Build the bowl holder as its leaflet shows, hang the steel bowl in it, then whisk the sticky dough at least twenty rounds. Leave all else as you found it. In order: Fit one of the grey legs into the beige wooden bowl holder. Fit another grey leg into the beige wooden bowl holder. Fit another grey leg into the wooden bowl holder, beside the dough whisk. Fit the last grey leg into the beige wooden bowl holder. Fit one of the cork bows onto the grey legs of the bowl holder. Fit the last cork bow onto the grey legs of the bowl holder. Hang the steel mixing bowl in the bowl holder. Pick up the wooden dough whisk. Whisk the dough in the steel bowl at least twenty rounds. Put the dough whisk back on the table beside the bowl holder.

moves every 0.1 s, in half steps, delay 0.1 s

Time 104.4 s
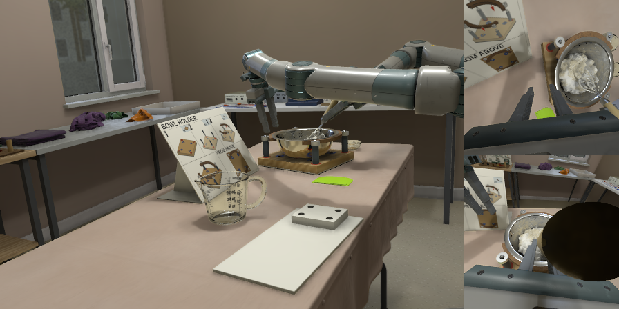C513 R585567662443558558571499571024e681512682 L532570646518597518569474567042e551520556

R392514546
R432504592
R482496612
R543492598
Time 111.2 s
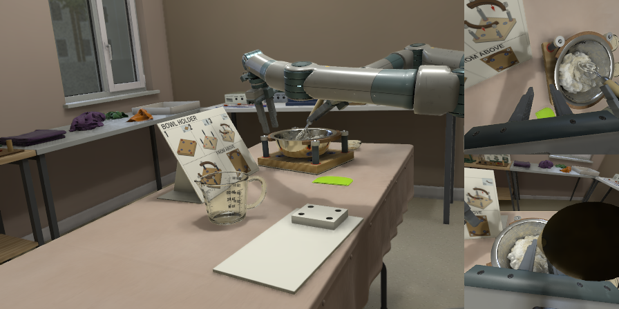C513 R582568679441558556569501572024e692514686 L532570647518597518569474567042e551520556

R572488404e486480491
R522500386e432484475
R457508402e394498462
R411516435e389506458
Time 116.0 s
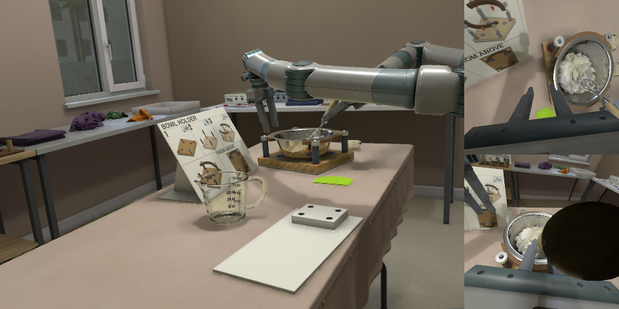C513 R585567662443558558571499570024e682511682 L532570646518597518569474567042e551520556

R395514546
R432508592
R482500612
R542492600
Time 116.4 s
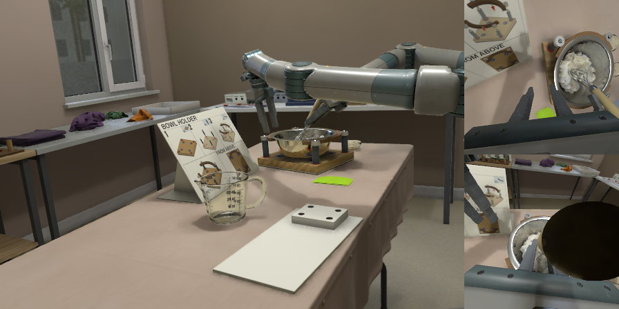C513 R572569672443559557570500571024e679513681 L532570646518597518569474567042e551520556

R589492565
R611488501
R610488445
R570488402e488480493
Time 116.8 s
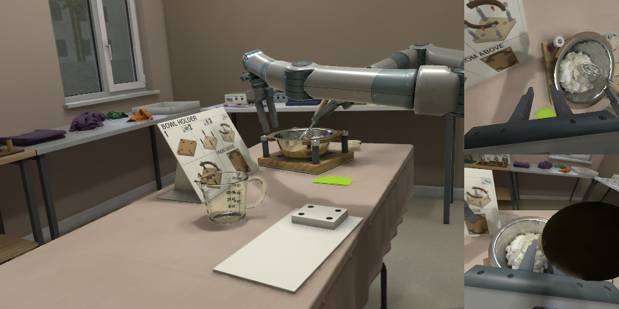C513 R586568677441558556570501572024e694514687 L532570647518597518569474567042e551520556

R522494386
R458498403
R413508433
R390514492
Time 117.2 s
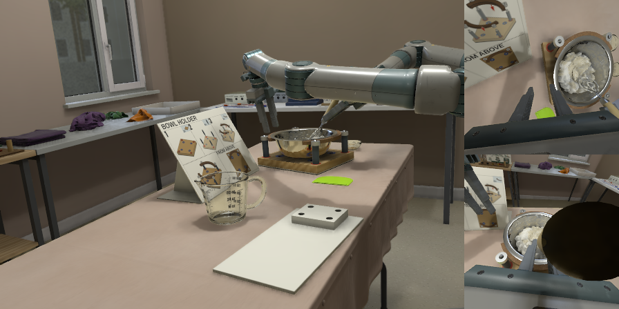C513 R585567662443558558571499570024e682511682 L532570646518597518569474567042e551520556

R392512546
R432508592
R481502614
R542494600
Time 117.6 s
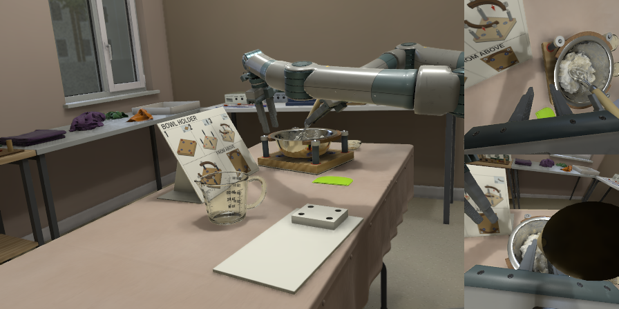C513 R572569672443559557570500571024e679514681 L532570646518597518569474567042e551520556

R587492564
R612490502
R611490447e551486514
R572490404
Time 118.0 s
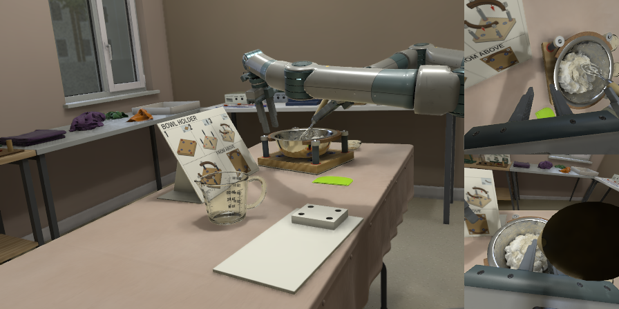C513 R586568677441557556570501572024e694514687 L532570647518597518569474567042e551520556

R522492386
R459498402
R411506435
R390512492
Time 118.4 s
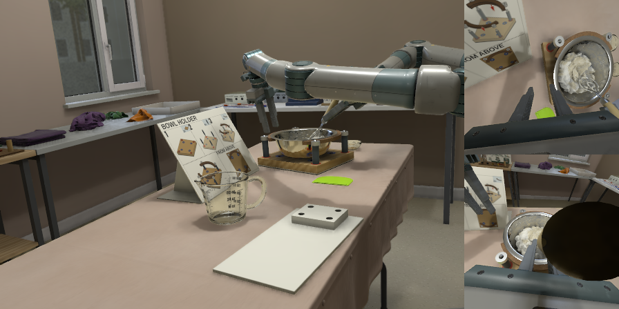C513 R585567662443558558571499570024e682511682 L532570646518597518569474567042e551520556

R392512546
R430508590
R480504613
R542494600
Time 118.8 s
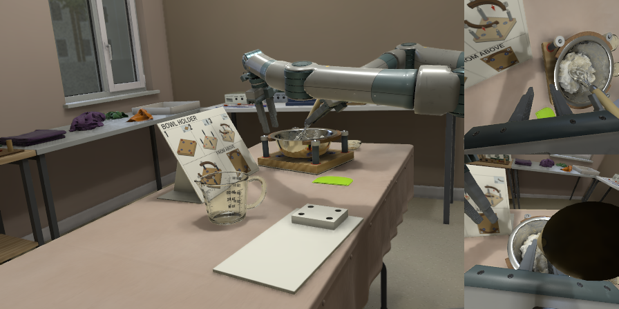C513 R572569672443559557570500571024e679514681 L532570646518597518569474567042e551520556

R588492563
R612490502
R609490447e551486514
R570490402e488480493
